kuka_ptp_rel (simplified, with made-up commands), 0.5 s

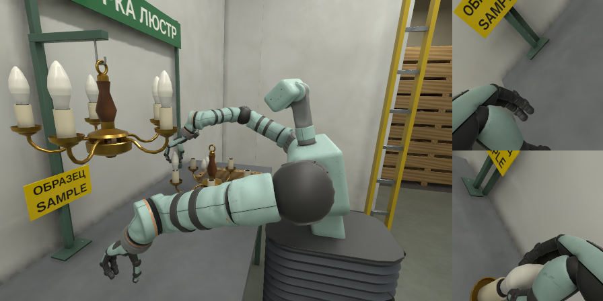R joints 123 47 -90 85 106 -70 70, 622 -18 214, -1 0 -100, 94 34 -1, 28, tips 13 20 104, 20 60 105, 5 61 105. L joints 46 113 -50 107 104 -37 30, 498 483 86, 0 -1 -100, -100 0 0, 45, tips 12 -10 104, 20 -68 105, 6 -68 105. Torso joints 154. Base. Camera 162 852 498, 25 -94 -24, -97 -26 2

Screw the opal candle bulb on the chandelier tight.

R: PTP_REL {A1 12.88, A2 -16.44, A3 -17.97, A4 -12.63, A5 18.34, A6 -23.84, A7 54.82}
R: GRIP(12.9)
L: PTP_REL {A1 0.08, A2 0.24, A3 0.10, A4 0.23, A5 0.04, A6 -0.07, A7 0.16}
